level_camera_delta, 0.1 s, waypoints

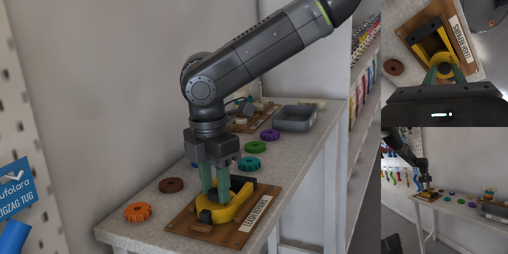R 8 364 645, 0 100 0, 58 0 -82, 40. Base. Camera 416, -4 34 94, 99 11 0

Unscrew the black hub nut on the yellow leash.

R500499500500507500500 B500500500
